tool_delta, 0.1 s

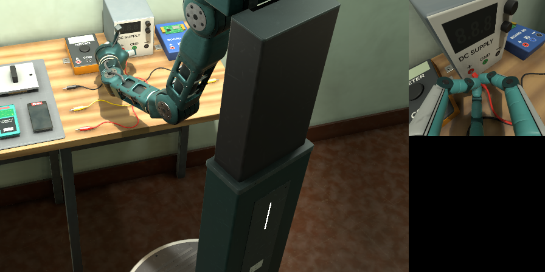R -162 1265 1639, 21 49 84, 71 52 -48, 0, tips 0 -1 143, 10 6 149, -10 6 149. Base. Camera 1311, 5 70 71, 100 -8 0

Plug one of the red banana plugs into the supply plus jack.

R501493507500500500512t500506496i474484478m526484478 B500500500
